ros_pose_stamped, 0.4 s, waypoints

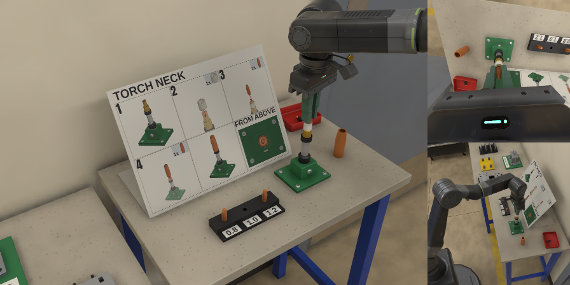R 657 84 1004, 0 0 -100, -1 100 0, 11. Camera 157 820 1574, 60 -53 -60, -68 -73 -3
pose: {position: {x: 0.6570, y: 0.0839, z: 1.0041}, orientation: {x: -0.003, y: 1.000, z: -0.001, w: 0.001}}
gripper: {position: 0.0111}

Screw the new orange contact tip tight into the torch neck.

pose: {position: {x: 0.6570, y: 0.0844, z: 1.0041}, orientation: {x: 0.148, y: 0.989, z: 0.003, w: 0.001}}
gripper: {position: 0.0005}
